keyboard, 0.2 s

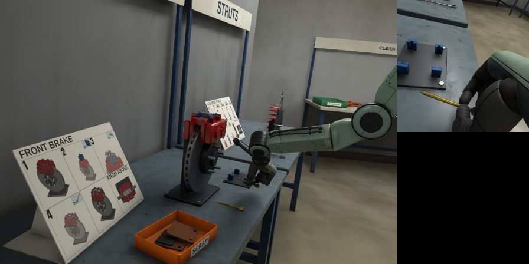R 257 479 1240, -23 94 24, 72 0 69, 0, tips 22 45 128, 25 63 131, 8 54 79, -13 50 71. Base. Camera 1241, 2 22 97, 100 -9 0

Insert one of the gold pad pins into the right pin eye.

> r2 s1 k1 j1
